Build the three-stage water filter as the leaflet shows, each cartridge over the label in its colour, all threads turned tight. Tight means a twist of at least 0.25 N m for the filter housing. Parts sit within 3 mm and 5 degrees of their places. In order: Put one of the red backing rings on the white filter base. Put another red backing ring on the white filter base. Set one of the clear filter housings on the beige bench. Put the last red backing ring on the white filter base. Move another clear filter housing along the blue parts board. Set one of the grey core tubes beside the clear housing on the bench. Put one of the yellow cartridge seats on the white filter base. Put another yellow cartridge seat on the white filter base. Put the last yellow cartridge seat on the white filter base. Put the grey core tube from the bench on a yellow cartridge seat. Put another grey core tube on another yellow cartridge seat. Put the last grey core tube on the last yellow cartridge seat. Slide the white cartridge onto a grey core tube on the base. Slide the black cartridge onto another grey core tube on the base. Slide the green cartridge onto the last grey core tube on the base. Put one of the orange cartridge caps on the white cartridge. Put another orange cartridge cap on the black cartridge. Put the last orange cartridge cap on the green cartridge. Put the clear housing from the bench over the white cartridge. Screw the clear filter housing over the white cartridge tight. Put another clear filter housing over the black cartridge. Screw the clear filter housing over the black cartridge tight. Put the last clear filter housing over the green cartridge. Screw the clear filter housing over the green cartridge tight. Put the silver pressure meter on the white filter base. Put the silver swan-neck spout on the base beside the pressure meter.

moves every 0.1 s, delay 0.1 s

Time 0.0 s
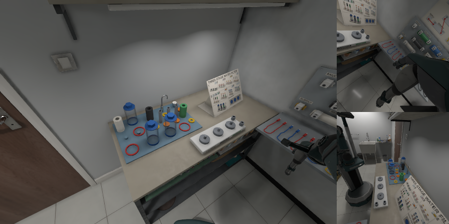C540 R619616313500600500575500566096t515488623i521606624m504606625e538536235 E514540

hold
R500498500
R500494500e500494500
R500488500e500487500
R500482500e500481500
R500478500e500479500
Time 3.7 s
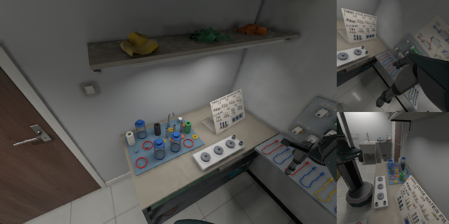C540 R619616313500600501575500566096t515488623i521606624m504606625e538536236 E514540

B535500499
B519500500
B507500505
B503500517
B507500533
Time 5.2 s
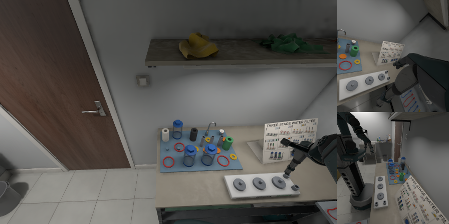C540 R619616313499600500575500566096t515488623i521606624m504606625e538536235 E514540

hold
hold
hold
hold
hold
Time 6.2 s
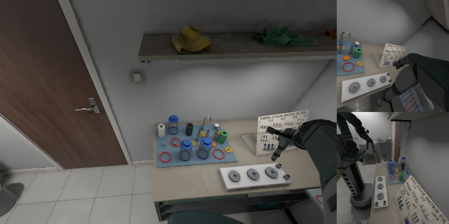C544 R603615333499600500563500578096t515488623i521606624m504606625e536534242 E505544

E427526
hold
hold
hold
hold
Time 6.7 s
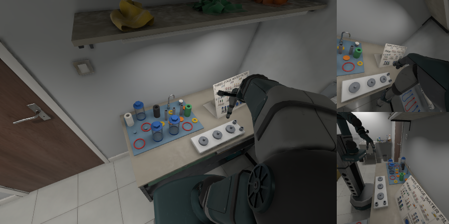C549 R574613356499600500542500591096t515488623i521606624m504606625e531533252 E490549

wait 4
Ri501500500
Ri502500500m501500500
Rm502500500
Rm502500500
Ri501500500
hold
hold
hold
R493513511500497500500
R485526523500493500500
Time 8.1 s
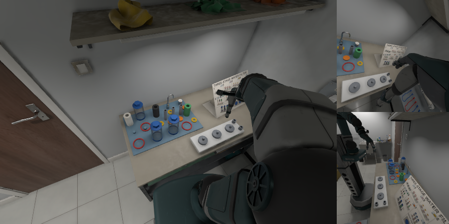C549 R573615358499600500540500592096t515488623i524605624m506606625e533532254 E490549

R480535531500491500500
R477537534500491500500
R474539534500491500500
R473539535501491500500
R473539535501491500500
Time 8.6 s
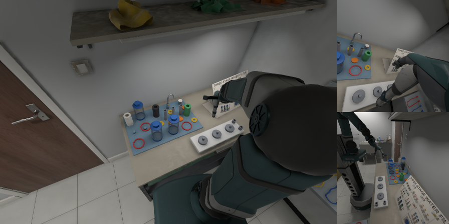C549 R561634375500600499525501597096t515488623i524605624m506606625e540531276 E490549

R473539534501492500500
R472539533501492500500
R471538534501493500500
R471538534500493500500
R471538533500493500500
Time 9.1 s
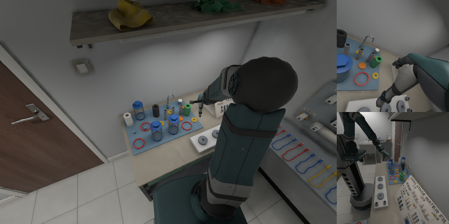C549 R548654392500600499511501599096t515488623i524605624m506606625e542539302 E490549

R473536531501494500500
R475532527501495500500
R481523519501496500500
R488514512
R494506505501499500500
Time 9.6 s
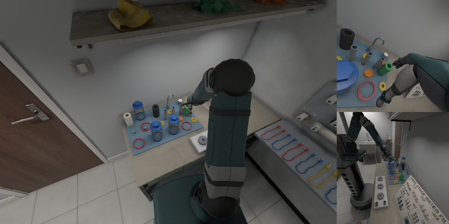C549 R538669404500600499502501600096t515488623i524605624m506606625e540549319 E490549

R497502502
hold
hold
hold
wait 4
R501516499t500503501i500497501m500499500
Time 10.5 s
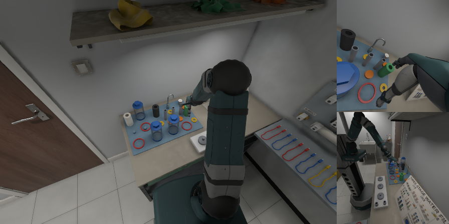C549 R537669405500600500502500600096t515488623i524605624m506606625e539549320 E490549

R502534499500501500500t500508502i500494502m500496501
R502547498t500503501i500497501m500498500
R503551498t500499500i500501500
R503553497
R503553497500501500500
